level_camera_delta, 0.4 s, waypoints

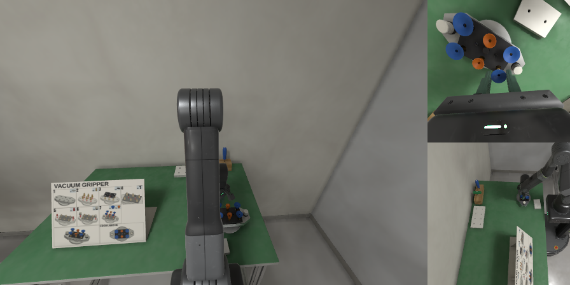R 25 648 491, 0 100 0, -76 0 -64, 32. Base. Camera 1601, 0 49 87, 100 0 0

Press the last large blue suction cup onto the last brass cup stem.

R500511500500500500468 B500500500
